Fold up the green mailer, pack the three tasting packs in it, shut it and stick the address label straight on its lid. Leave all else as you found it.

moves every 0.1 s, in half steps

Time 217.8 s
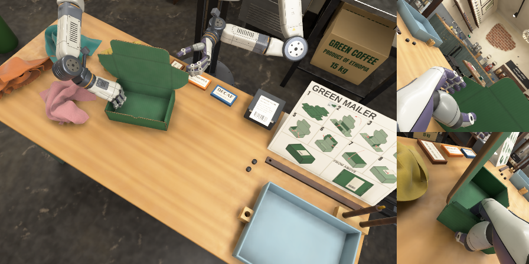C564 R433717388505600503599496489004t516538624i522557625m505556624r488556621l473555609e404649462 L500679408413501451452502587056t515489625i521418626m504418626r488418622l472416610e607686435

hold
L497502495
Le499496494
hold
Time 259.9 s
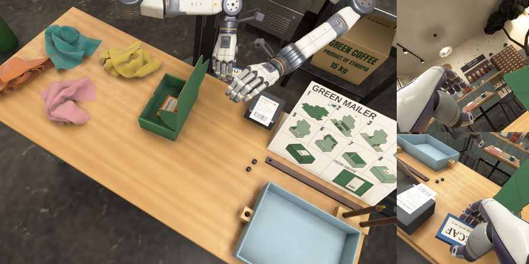C564 R543685404526596488469497405053t515512624i521580625m504580625r487580622l473576609e454634429 L535648351436553445541585534052t515487625i521420626m504420625r488419622l473417609e639637437

R476396522496462498500e434436503
R469404521495462496500e423436512
R456410520495462496500
R445418517495462496500
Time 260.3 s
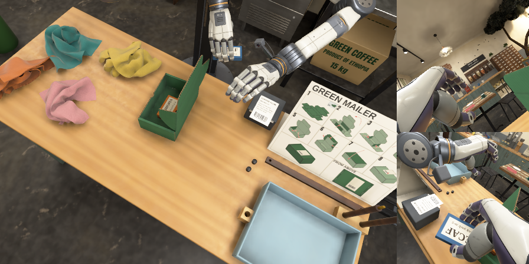C564 R538664409531595492496493400053t515512624i521580625m504580625r487580622l473576609e438621431 L535648351436553445541585534052t515487625i521420626m504420625r488419622l473417609e639636437

R432432511496464498500
R418448503497464499500
R407472493497462499500
R404496484498462501500e396480598
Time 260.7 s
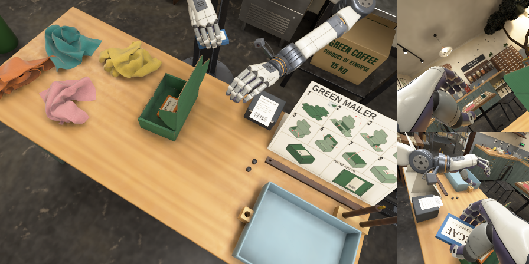C564 R520651411533594499526490404053t515512624i521580625m504580625r487580622l473576609e415613447 L535648351436553445541585534052t515487625i521420626m504420625r488419622l473417609e639636437

R405522474499464503500e419490591
R411540465499464503500e442498575 L499504503499502498500t500502500i500497500m500498500r500498500l500498500e503496501
R421558459500462504500 L501518521490508495500
R432566453500462504500 L499534540479516489500
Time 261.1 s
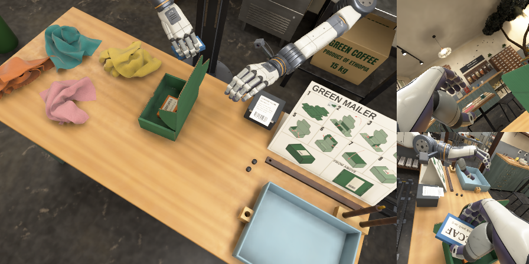C564 R501659405530595508551491414053t515512624i521580625m504580625r487580622l473576609e402612462 L535649353435553445543585531055t515488625i521418626m504418625r488418622l472416609e640635437

R444572450501462506500 L498540550473522486500
R456576450500464507500 L497544553474522483500
R467576450500464507500 L498542550474522483500
R472578449500462507500 L497542549474522483500
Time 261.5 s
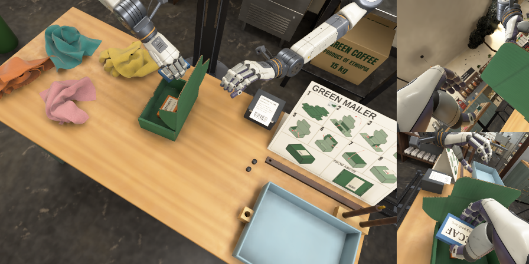C564 R491674394523596516572495431053t515512624i521580625m504580625r487580622l473576609e404618460 L534658364433549445555583506056t515489625i521418626m504418625r488418622l473415609e642630437

R481576449500462507500 L497540546474522483500
R486576450500462507500 L498538543474522483500
R491572450500462507500 L497536542474522483500
R495572454499466505500 L497536542472522484500
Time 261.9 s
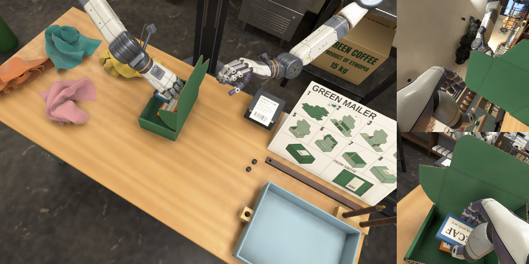C564 R487688385514597521587498450053t515512624i521580625m504580625r487580622l473576609e415628450 L534665372430547446563576484056t515489625i521418626m504418625r488418622l473415609e643628437

R500574472498478504500e550536467 L499534540475522485500
R499576491t498515498r501498499e529530487 L499532538475522485500
R497564499 L497530537474522483500
R498546501 L496528535474522483500
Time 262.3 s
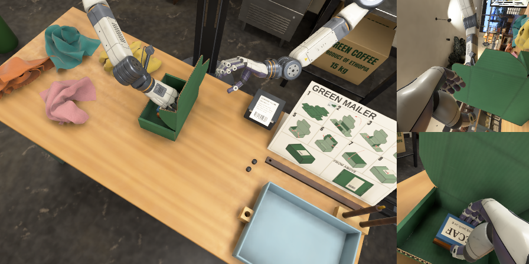C564 R487705381509597522593500462053t514512624i521579625m504580625r488580621l473576609e423636445 L533673382426544448566561457056t515489625i521418626m504418625r488418622l473415609e642627436

R499526498 L496526533474522483500e493482488
R500514500 L498526532474522483500e492480486
R502506499 L499524529474522483500
R500506500t500516499i499492500r500498500l499499500 L499522529474522483500
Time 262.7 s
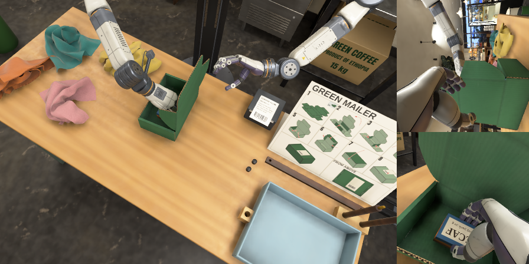C564 R487709380509597522592500462053t514512624i521579625m504580625r488580621l473576609e424638445 L533678389423542452564543436056t515489625i521418626m504418625r488418622l473415609e641623434

R500508500 L499520526474522483500
L498520524474522483500
R498510501 L499518522474522483500
L498516520474520483500
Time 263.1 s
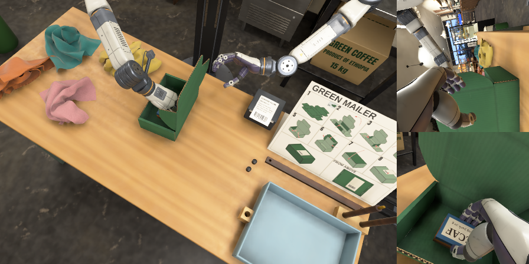C564 R487709380510597521592499462053t514511624i521579626m504579625r488580621l472576609e424638445 L532682395421542455556521420056t515489625i521418626m504418625r488418622l473415609e640620432

L499514517474520483500
L499512517476520484500
L499506510485514490500
hold
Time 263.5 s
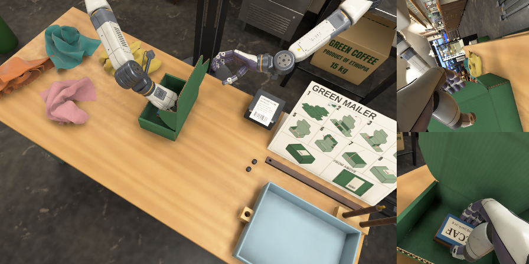C564 R487709380510597521592499462053t514512624i521579626m504580625r488580621l472576609e424638445 L532684398420542459546501411056t515489625i521418626m504418625r488418622l473415609e638616430

hold
L501502497
hold
Rt501516498
L489500504
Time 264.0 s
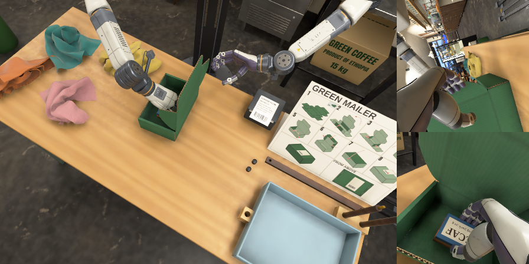C564 R487709380510597521592499462053t515512624i521579626m504580625r488580621l472576609e424638445 L532684398419543459546501411056t515489625i521418626m504418625r488418622l473415609e638616430

L469500514502498499500
L453500519497494495500
L446498523492490491500
L447496520489482493500
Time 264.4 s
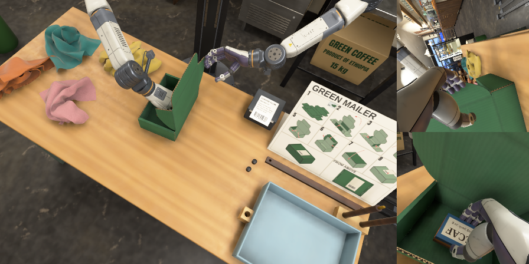C564 R487709380510597521592499462053t515512624i521579626m504580625r488580621l472576609e424638445 L524684402423544455550497413056t515489625i521418626m504418625r488418622l473415609e635616428

L453500515488474500500r499499500
L457504507490470506500i500501500
L463506501490468511500
L466506495490466511500t500497499m500501500r500501500l500501500
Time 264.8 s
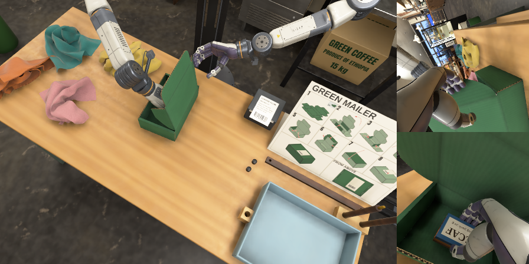C564 R487709380509597521592499462053t515512624i521579626m504580625r488580621l472576609e424638445 L516684404433538436566493426055t515489625i521418626m504419625r487418622l473415609e635628430

L471504487491466512500t500492499i500503499m500502500
L474504481492466514500t500486498i500507499m500504499r500502500l500504500
L479504480492468514500t501480497i500511499m500506499
L483504480493472511500i500510499m500506499r500503500l500505500
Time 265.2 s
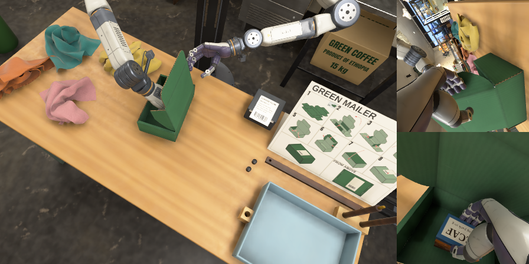C564 R486709380509597521592499462053t514511624i520579626m504579625r488580621l472576609e424638445 L511685401445529422581496442040t515478623i521423625m504423624r488421621l473418609e634650441

L488502479496480509500t501490498i500508499m500505500
L490502480498484508500t500500501i500503500m500503501r500504500l500504500
L490502480498484508500t499513503i500496501m500498502l500503500
Ri501493499m501497500r499499500l501500500 L492504479497486507500t499508503i500497501r500505500l500505500
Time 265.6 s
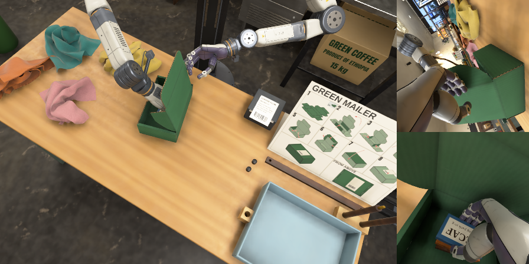C564 R486709380510597521592499461053t514511624i520579626m504579625r488580621l472576609e424638445 L510685397456523413589501455024t516470623i521431624m504431624r488426621l473423609e631662448

L494502478499490505500t499507502m500498502
L495502477499490503500t500499500m500498501r500505500l500505500
L495502477499490503500t500491498i500504499m500501500
L496504481t501484496i500508499m500502500r500505500l500505500
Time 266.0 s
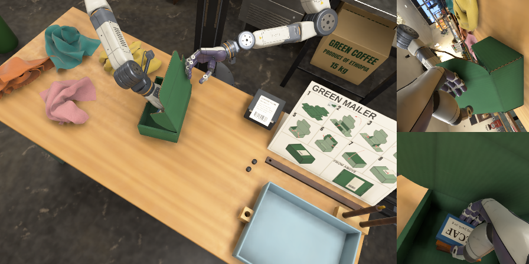C564 R486709380510597521592499461053t514511624i521579625m504579626r487580621l473576609e424638445 L510685393462521410592503461028t515473624i521430625m504432624r488431621l473429609e628667452

L498502485t502480494i500510498m500503499
L497500488t501488497i500507499m500502500r500503500l500503500
L498500489t501490497i500507498m500504499r500503500l500503500
L498500489t500498500i500503500m500502500r500503500l500503500
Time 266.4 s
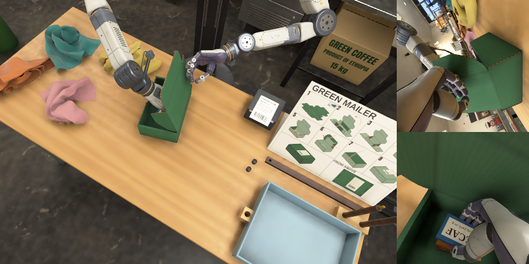C564 R486709380510597521592499461053t514511624i521579625m504579626r487580621l473576609e424638445 L510685390462521410592504462002t517455619i521440623m504436624r488435621l473433609e627666451

Rt502516498m500496499l499499500 L500502488t500495499i500504500m500503500r500504500l500504500
L499502491t500495498i500504499m500503500
Lt500494498i500505499m500504500
Lt500497499i500504499m500502500
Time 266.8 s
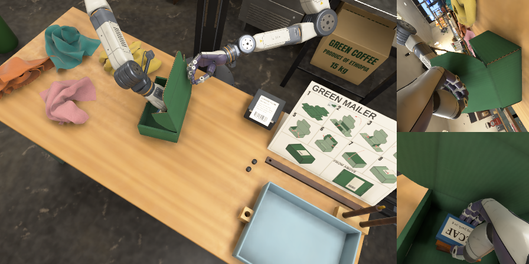C564 R486709380510597521592499462053t515511624i521579625m504579625r487580621l473576609e424638445 L510685389462521410592504462000t517452619i521442623m504441623r488439621l473437609e627666450

Lt499505503i500500501m500499501r500503500l500503500
Lt499511504i500497501m500497501r500504500l500504500
Lt499509504i500498501
Lt500498499i500503499m500501500r500503500l500503500
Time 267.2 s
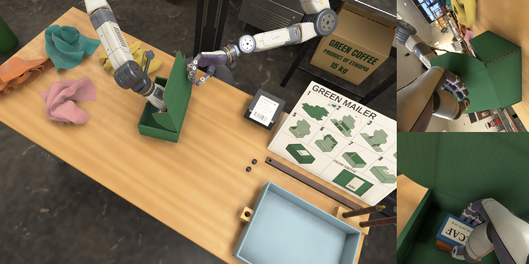C564 R486709380510597521592499462053t515511624i521579625m504579625r487580621l473576609e424638445 L510685389462521410592504462005t515461623i521440624m504440624r488442621l473440609e627666450

Lt502486495i499508498m500503500
Lt502483493i499509497m500504499
Lm500503499
Lt501497499i500504499m500501500r500501500l500501500
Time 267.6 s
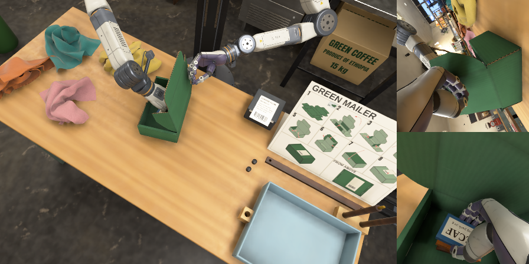C564 R486709380510597521592499462053t515511624i521579625m504579625r487580621l473576609e424638445 L510685389462521410592504462000t515452620i520444624m504445623r488444621l473442609e627666450

Lt500506503i500500501m500497502
Lt500508503i501498501
Lt500505502i501500500m500498501r500501500l500501500
R502508503 Lt501494498i500504498m500501499r500502500l500502500
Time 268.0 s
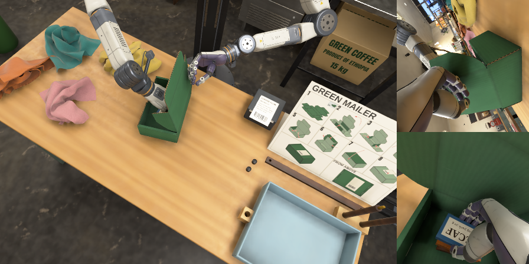C564 R486709380510597521592499462053t515511624i521579625m504579625r487580621l473576609e424638445 L510685389462521410592504462001t515459623i521443625m504443625r488445621l473443609e627666450

Lt502484494i499509497m500504498
Rt502516499r501498500l499500500 Lt502483493i499509497m500504498
Lt501490496i500507498m500502500
Lt501500500i500503499m500499501
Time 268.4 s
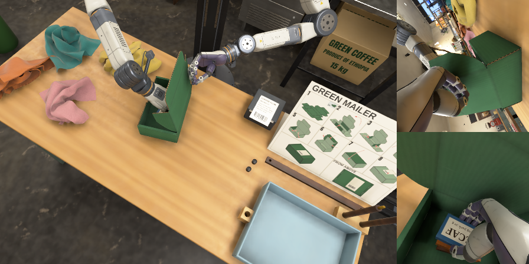C564 R486709380510597521592499462053t515511624i521579625m504579625r488579621l472576609e424638445 L510685389462521410592504462000t515453621i521444624m504446624r488447621l473445609e627666450

Lt500507502i500499501m500497502
Lr500501500l499501500
Lt500504501m500498501
Lt501493497i500505498m500501499
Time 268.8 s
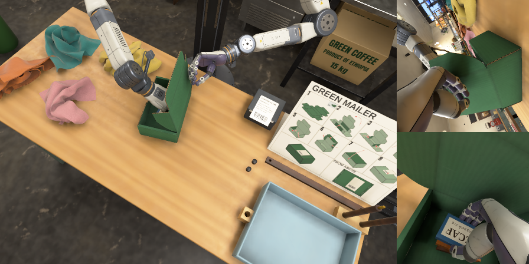C564 R486709380509597521592499462053t515511624i521579625m504579625r488579621l472576609e424638445 L510685389462521410592504462000t515459623i521443625m504445625r488448621l472446609e627666450

Lt502484494i499509496m500503498
Lt502482493i499510496m500504498
Lt501489496i500507498m500501500
Lt501500500i500502500m500499501
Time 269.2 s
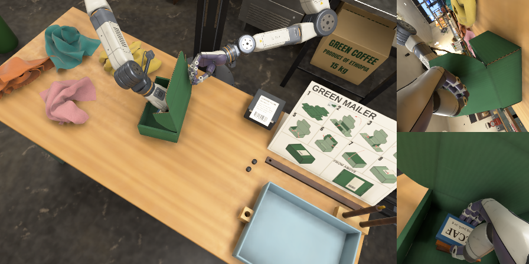C564 R486709380509597521592499462053t515511624i521579625m504579625r488579621l472576609e424638445 L510685389462521410592504462000t515452621i521444625m504446624r488448621l472446609e627666450

Lt500506502i501500500m500498501
Lr500501500l500501500
Li500501500
Lt501494498i499504499m500501500
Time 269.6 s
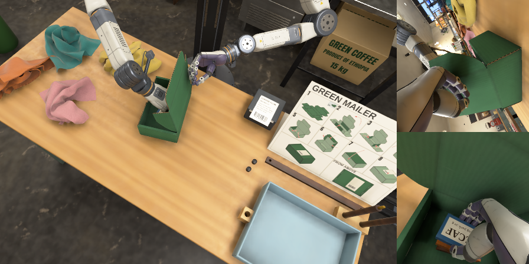C564 R486709380509597521592499462053t515511624i521579625m504579625r488579621l472576609e424638445 L510685389462521410592504462000t515457623i522444625m504446624r488449621l472447609e627666450

Lt502485494i499509497m500503499
Rt502520498i499491499r500498500l501500500 L502500499t502483492i499509496m500503498
Rt503530495i499486498m500493499r500497500 L521500504t502493496i499504497m500499499r500496501l500497500
Rt503534493i499484497m500492498r500496499l500499500 L540500508t501506501i500498500m500495501r500493501l500494500
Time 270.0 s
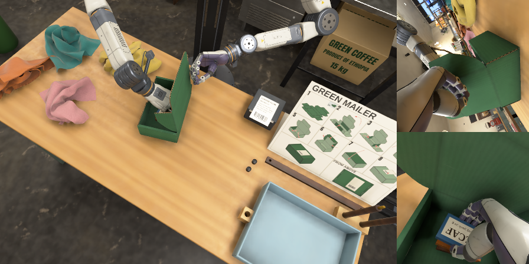C564 R486709380510597521592499462052t515512624i521579625m504579625r488579621l473576609e424638445 L512685389462521410592504462000t515452621i521445625m504447624r488448621l472446609e629665451

Rt503534492i499483497m500491498l500498500 L542502519502508496500t500521503i500487501m500491501r500487500l500486500
Rm500490498 L533500527506518494500t500517503i500492501m500492501r500492500l500491500
R502512503i500482497l500498500 L525498529508524493500t499519502i500487501m500487501r500492499l500488500
R501516502 L522500529509524492500t500507501i500496500m500493501r500494500l500495500
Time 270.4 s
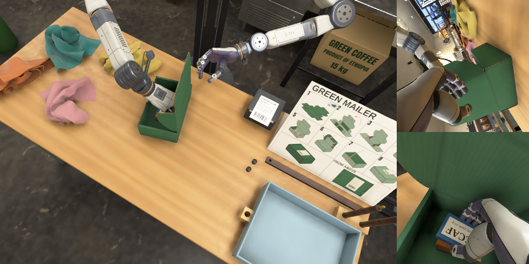C564 R487709380510597521592499462051t516513624i521579625m504579625r487579621l473575609e424638445 L519685396452526416587501450026t515474624i521432626m504434625r488435621l472431609e638656450

R501518502 L520498525508524490500t500509500i500492500m500490500r500490500l500491500
R500520504 L519498519508524490500t501503500i500497500m500496500r500493500l500495500
R500524504 L513500511509524492500t500507500i500493500m500493500r500492500l500492500
R499528503 L512500504511526491500
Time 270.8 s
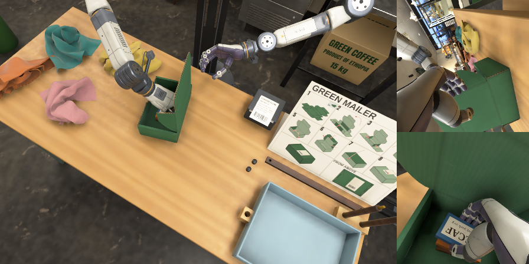C564 R487710380510597520592499462051t517512624i521579625m504578625r487578621l473575609e424638445 L522684401440534428577500436040t515480624i521426626m504426625r488425621l472423609e643640442

R499530503 L511498503510526489500t500507500i500494500m500493500r500494500l500494500
R499532505 L511498503508526490500m500496500
R499532505 L510500501509524492500t500506500i500494500m500494500r500494500l500495500
L510500501509522492500l500496500
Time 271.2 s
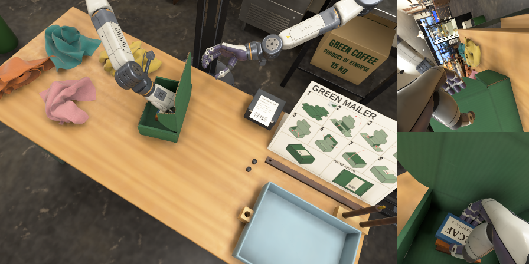C564 R487710380510597520592498462051t517512624i521578625m504578625r488578621l473575609e425639445 L525684403430542441564499423053t515487624i521419626m504419625r488419621l472417609e641625435

L505500497508514493500
hold
L499502494502502499500
hold
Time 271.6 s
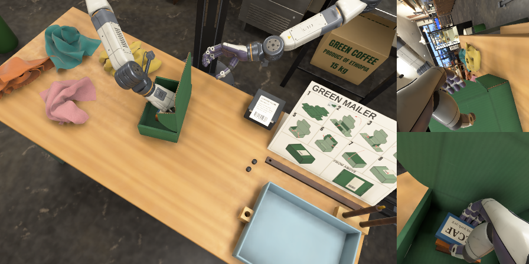C564 R487710380510597520592498462051t517512624i521578625m504578625r488578621l473575609e425639445 L525684403429544446560499420056t515489624i521418626m504417625r488417621l472415609e640620432

hold
L500504496
hold
L490504499499500498500
L472504503500498496500
L459504506500498496500
